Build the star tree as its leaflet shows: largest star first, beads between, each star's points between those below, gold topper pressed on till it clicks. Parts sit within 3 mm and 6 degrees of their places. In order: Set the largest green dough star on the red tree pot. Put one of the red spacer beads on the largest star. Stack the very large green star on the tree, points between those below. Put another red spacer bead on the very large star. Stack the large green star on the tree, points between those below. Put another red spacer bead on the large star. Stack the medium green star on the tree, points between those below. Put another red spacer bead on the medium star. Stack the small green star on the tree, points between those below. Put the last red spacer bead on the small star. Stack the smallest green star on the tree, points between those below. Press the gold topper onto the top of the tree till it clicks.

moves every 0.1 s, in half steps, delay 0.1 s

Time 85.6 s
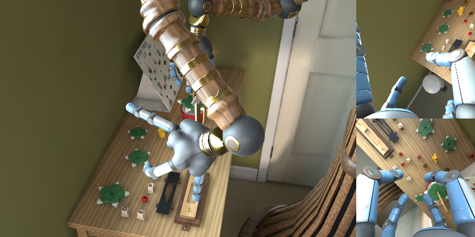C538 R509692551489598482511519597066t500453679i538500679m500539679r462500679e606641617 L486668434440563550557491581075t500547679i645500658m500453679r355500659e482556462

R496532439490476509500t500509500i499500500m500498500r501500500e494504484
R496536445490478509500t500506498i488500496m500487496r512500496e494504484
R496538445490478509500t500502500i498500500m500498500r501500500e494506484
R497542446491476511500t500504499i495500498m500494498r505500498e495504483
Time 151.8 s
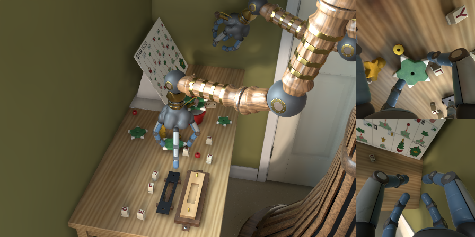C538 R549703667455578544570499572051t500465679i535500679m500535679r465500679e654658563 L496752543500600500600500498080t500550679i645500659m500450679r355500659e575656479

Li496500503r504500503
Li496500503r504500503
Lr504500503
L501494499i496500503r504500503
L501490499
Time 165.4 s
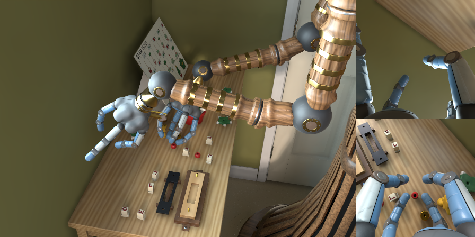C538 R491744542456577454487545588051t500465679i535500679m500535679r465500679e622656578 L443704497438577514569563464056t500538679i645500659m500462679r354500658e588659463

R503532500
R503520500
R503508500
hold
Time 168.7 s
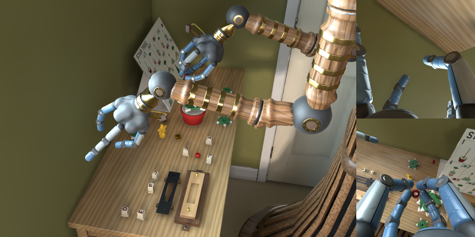C538 R507689575435576498552546572023t500480675i516500673m504523676r478497676e652659563 L443704497438577514569563464056t500538679i645500659m500462679r354500658e588659463

R536486576501528499500
R526506552500518500500
R513516526
R505514512503502500500 L503498500
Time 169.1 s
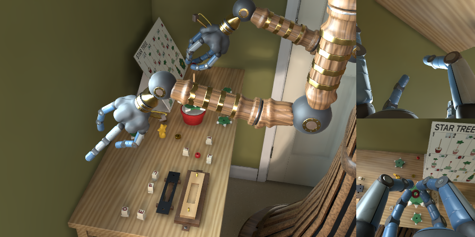C538 R512688589436577508563546562023t500480675i516500673m504523676r478497676e656658560 L443704497438577514569563464056t500538679i645500659m500462679r354500658e588659463

hold
hold
hold
hold
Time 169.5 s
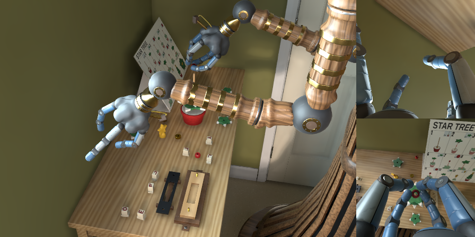C538 R512689590436576509563545563023t500480675i516500673m504523676r478497676e656658560 L443704497438577514569563464056t500538679i645500659m500462679r354500658e588659463

hold
R504498499
hold
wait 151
R503508500
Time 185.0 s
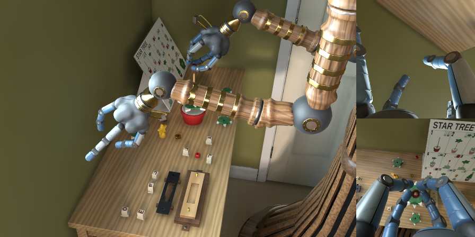C538 R513688590436576509563545563023t500480675i516500673m504523676r478497676e657658560 L443704497438577514569563464056t500538679i645500659m500462679r354500658e588659463

R504518499
R504524499
R504524499
R503518500
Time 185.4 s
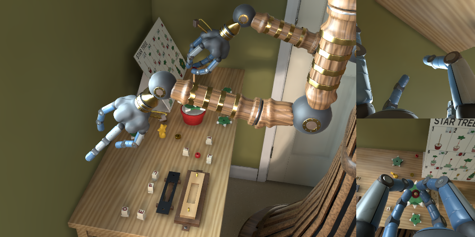C538 R513693589436577509564545563023t500480675i516500673m504523676r478497676e657658559 L443704497438577514569563464056t500538679i645500659m500462679r354500658e588659463

R503512500
R503510500
R501508499
hold
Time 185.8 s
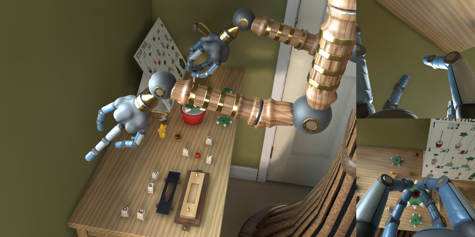C538 R513696589436577509563545563023t500480675i516500673m504523676r478497676e658658558 L443704497438577514569563464056t500538679i645500659m500462679r354500658e588659463

hold
hold
hold
R501498501
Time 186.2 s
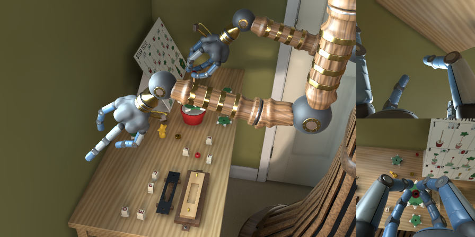C538 R513696589436576509563545563023t500480675i516500673m504523676r478497676e658658558 L443704497438577514569563464056t500538679i645500659m500462679r354500658e588659463

hold
hold
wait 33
R503500500
R503510500
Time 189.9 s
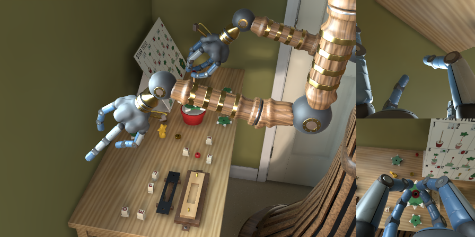C538 R513696589436576509563545563023t500480675i516500673m504523676r478497676e658658559 L443704497438577514569563464056t500538679i645500659m500462679r354500658e588659463

R503522500
R503532500
R503540500
R503544500
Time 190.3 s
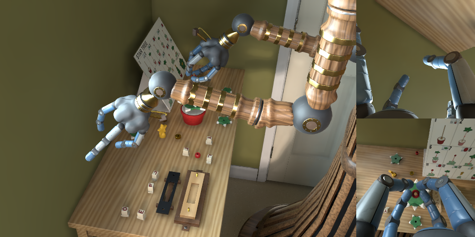C538 R513702589436577509563545563023t500480675i516500673m504523676r478497676e658658558 L443704497438577514569563464056t500538679i645500659m500462679r354500658e588659463

R503544500
R503544500
R503542500
R504534499
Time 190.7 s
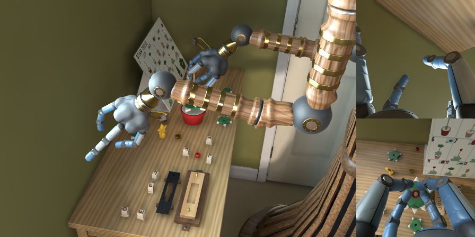C538 R513712589436577509563545563023t500480675i516500673m504523676r478497676e659658558 L443704497438577514569563464056t500538679i645500659m500462679r354500658e588659463

R504522499
R503510500
hold
hold
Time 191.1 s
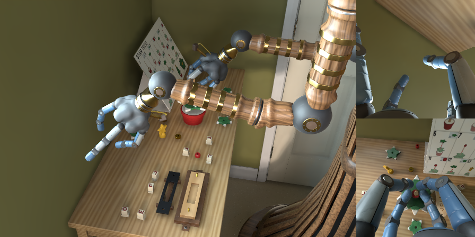C538 R513716589436576509563545563023t500480675i516500673m504523676r478497676e659658558 L443704497438577514569563464056t500538679i645500659m500462679r354500658e588659463

hold
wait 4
R500498500t500498501i502500501m496495498r504503498
R500496500t500492502i510500503m496503500r497503500
R500494500t500484503i519500505m496512502r487503502
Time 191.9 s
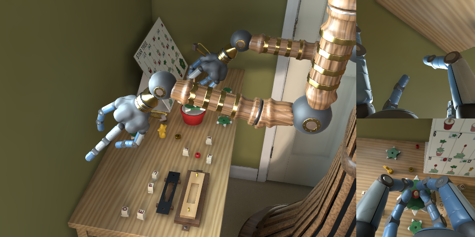C538 R513716589436576509563545563026t500478676i518500674m504524676r477497676e659658558 L443704497438577514569563464056t500538679i645500659m500462679r354500658e588659463

R499492501t500483503i521500505m496516503r484503503
R499492501m498515502r485502502
R500492500i508500501m499508501r492501501
R503492500m500503500
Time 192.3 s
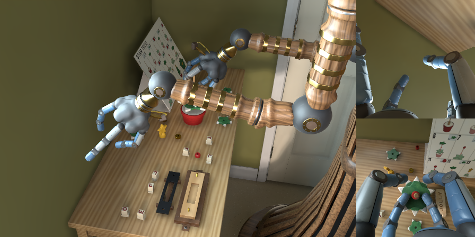C538 R512715589436577509563545563059t500461679i538500679m500539679r461500679e658658558 L443704497438577514569563464056t500538679i645500659m500462679r354500658e588659463

R503490500
Rm500499500r501500500
hold
hold
R501484501t500495500i506500500m500505500r494500500 L504486507
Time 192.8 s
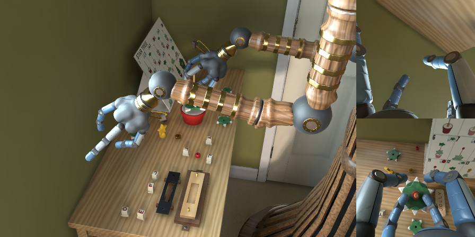C538 R512713589436576509563545563059t500461679i539500679m500539679r461500679e658658558 L443704497438577514569563464056t500538679i645500659m500462679r354500658e588659463

R503466500t500490500i510500500m500510500r490500500 L506476519500500497500
R503438500 L512474549496502490500
R503418503 L517478579494504481500
R510410520503500497500 L519488596493506477500
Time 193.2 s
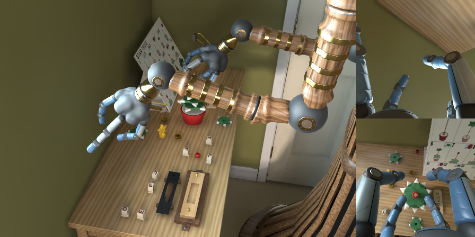C538 R512701590436576509563545563078t500451679i548500679m500548679r452500679e658658558 L445699507443581514573557462056t500538679i645500659m500462679r354500658e583659466

R522416539506500495500 L520500603491506475500
R534432561510500493500 L521508605490506474500
R542452580515500492500 L523512603492506473500
R548466589515500492500 L523518600492506473500
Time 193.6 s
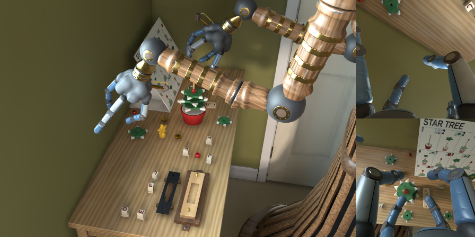C538 R519687602439578515565538566079t500451679i549500679m500549679r451500679e657658559 L449702530460591510580540456056t500538679i645500659m500462679r354500658e569656476

R550474592516502491500 L523524600493506474500
R550480592516502491500 L520530597493506474500
R550486592516502491500 L519536596493508474500
R550490592516502491500 L518546592493508474500
